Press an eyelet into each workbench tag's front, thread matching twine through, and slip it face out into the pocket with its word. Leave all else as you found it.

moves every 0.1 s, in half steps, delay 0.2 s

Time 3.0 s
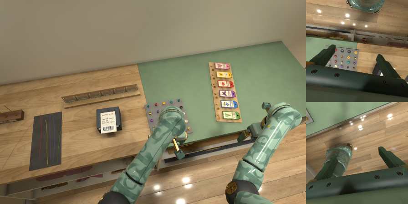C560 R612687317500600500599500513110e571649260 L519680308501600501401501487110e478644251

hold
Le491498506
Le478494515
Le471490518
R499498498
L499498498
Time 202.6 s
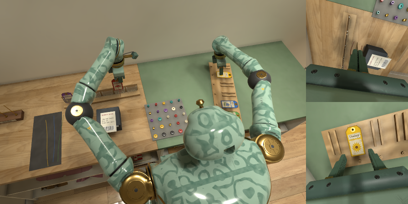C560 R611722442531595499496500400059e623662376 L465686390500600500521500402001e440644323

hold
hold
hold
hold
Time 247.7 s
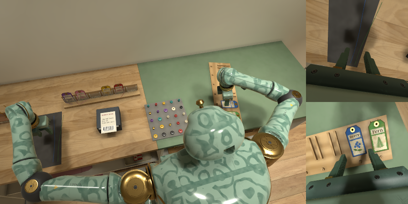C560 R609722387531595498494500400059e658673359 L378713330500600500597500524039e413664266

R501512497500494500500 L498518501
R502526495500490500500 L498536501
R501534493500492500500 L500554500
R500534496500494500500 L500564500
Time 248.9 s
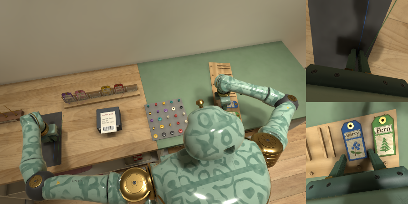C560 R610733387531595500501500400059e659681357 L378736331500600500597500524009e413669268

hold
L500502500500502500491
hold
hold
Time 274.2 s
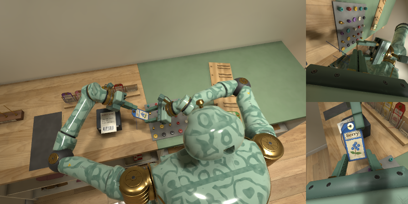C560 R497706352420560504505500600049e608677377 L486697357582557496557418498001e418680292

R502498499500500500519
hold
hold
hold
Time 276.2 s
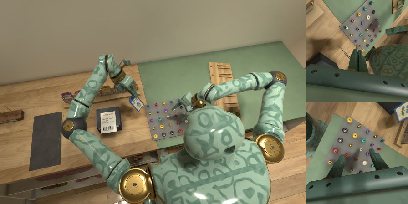C560 R542709357453588498421459546065e639657371 L485692375544588481563455437001e433661320

R594520514525422471497 L496482549525544531500
R594518514524422469500 L497482551527544530500
R594518514522422470500 L496482549525544529500
R593518517516422470500 L496484545521540526500
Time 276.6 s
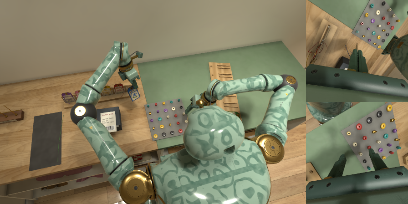C560 R561713360474597496404474490062e647658366 L484689386519597488545480413001e444649328

R595518516510422470500 L498486538519532520500
R595518516503420471500 L498490527515522516500
R594516514498420473497 L498492516508512510500
R594516514493420473500 L500496506504506505500
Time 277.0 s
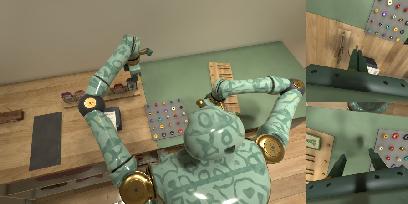C560 R581717363497600496422495437062e655660362 L483686394501600498525498403001e451643330

R593516517491420471500
R591514517491422471500
R581512515491430473500
R563510511494448479500
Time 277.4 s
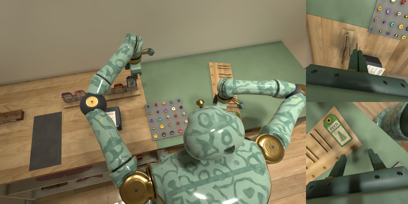C560 R600720367519598494469501405059e660662357 L483686395499600500522500402001e451643331

R540506508499466486500
R519502505
hold
hold
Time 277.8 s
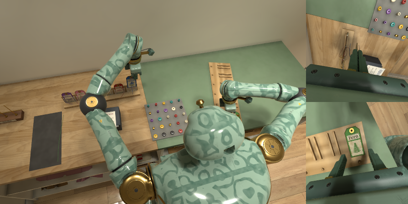C560 R609722368530595499496500400059e663664355 L483686395499600500522500402001e451643331

hold
hold
hold
hold
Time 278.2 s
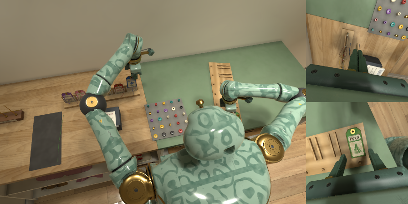C560 R609722369531595499495500400059e663664355 L483686395499600500522500402001e451643331

hold
hold
hold
hold
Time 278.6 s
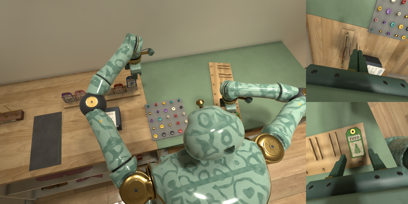C560 R609722369531595499495500400059e663664355 L483686395499600500522500402001e451643331

hold
L497498514501500502500
L494500533501498504500
L494504543500500511500
L497510542500500517500
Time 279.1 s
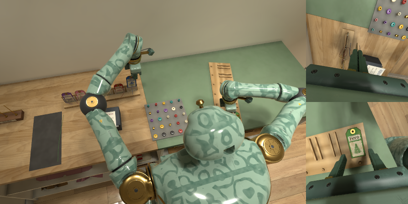C560 R609722368531595499495500400059e663664355 L483686397499600500522501403001e454642332

L501518530501500523500
L507530517501500525500
R499498498 L509540507501500523500
L510546503497498520500
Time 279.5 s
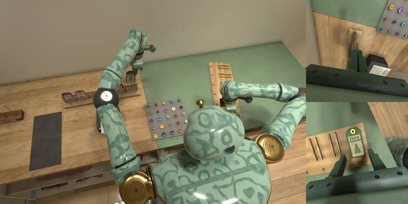C560 R609722369531595499495500400059e663664355 L482689405486599500523503403001e465643338

L509540501498498516500
L504528500500500511500
L501518504500500504500
L499516507
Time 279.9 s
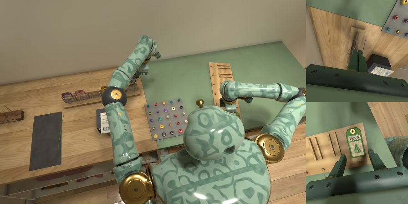C560 R609722369531595499495500400059e663664355 L484697405474596499523505403001e469646340

L500518506
L501520502
L504514500501500497500
L504508500502500495500
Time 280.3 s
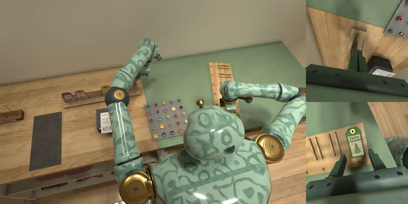C560 R609722368531595499495500400059e663664355 L484701407472596498523505403001e471649341

L500500500504502488500
L491496499504502479500
L488496498503502475500
L488500498504502477500
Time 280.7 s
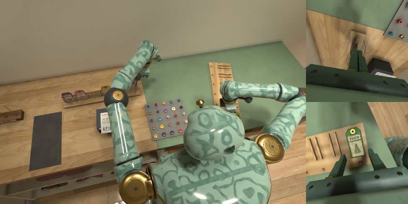C560 R609722368531595499495500400059e663664355 L484703407478597500523505403001e466650340

L488504498501500482500
L488508498500500485500
hold
L496502500
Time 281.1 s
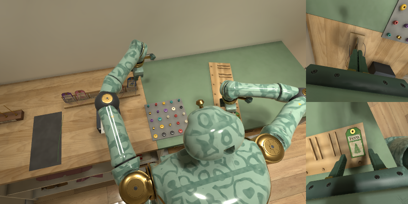C560 R609722368531595499495500400059e663664355 L482704406493600501523502403001e460652338

hold
hold
hold
hold
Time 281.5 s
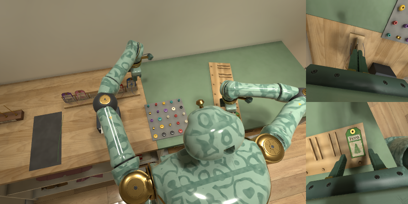C560 R609722368531595499495500400059e663664355 L481704406496600501523502403001e459653338

hold
L499504498501500497500
L497510499500500496500
L497520499500500496500
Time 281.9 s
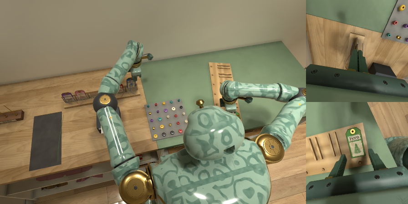C560 R609722368531595499495500400059e663664355 L481704406496600501523502403001e459653338

L497526499499500496500
L497530499499500496500
L499528498
L499520498
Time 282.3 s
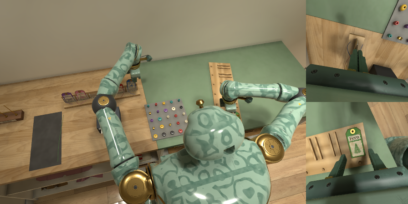C560 R609722368531595499495500400059e663664355 L481709406499600500523500403001e458656338

L499512498
L500506500
hold
hold
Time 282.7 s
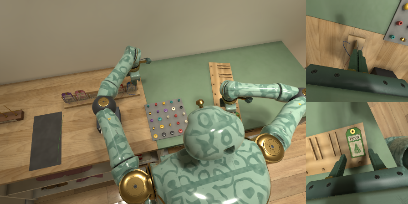C560 R609722368531595499495500400059e663664355 L480713406500600500523500403001e457658338

hold
hold
hold
hold
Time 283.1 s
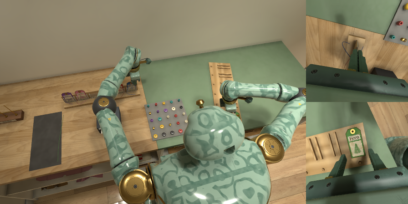C560 R609722368531595499495500400059e663664355 L480713406500600500523500403001e457658338

L500500500500500500514
hold
hold
L501500497
L501496497
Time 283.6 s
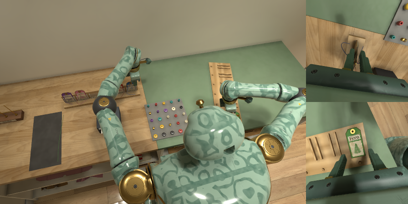C560 R609722368531595499495500400059e663664355 L480713407500600500523500403015e457658338

L499486498
L500474500
L500460500
L498452494500498500500
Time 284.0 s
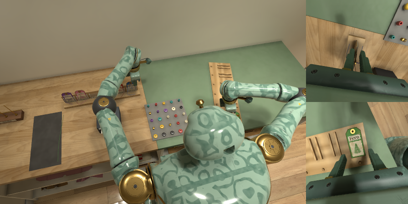C560 R609722368531595499495500400059e663664355 L480712406500600500523500403015e457657338

L482462481500492500500
L461480466500482500504
L432492448500472500500e424504455
L415496433500464500507
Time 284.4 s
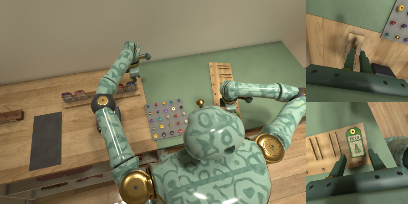C560 R609722368531595499495500400059e663664355 L478704404500600500527500404015e453653334

L407498425500460500500
L405498424500458500500
L404498422497458499500
L404498422497458499505
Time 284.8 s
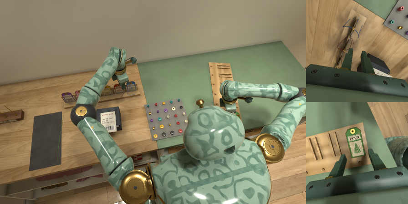C560 R609722368531595499495500400059e663664355 L460703391499600501551501414022e434654320

L404498422498458501500
L404500422500458500500
L404500422500458500500
L404498422500458500505
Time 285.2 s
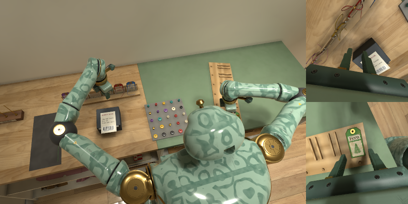C560 R609722368531595499495500400059e663664355 L440703375500600500574501433027e422656302

L405498424498458501500
L404500422498458501503
L404500422498458501500
L404500422500458500500
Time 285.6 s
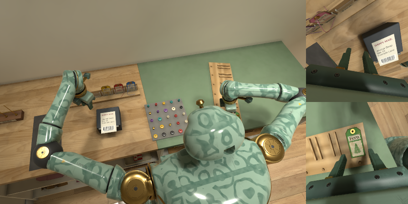C560 R609722368531595499495500400059e663664355 L422703361500600501589501455032e416657289

L407500423500458500500
L407504423498458501504
L412520430498462501500
L421536437500466500500
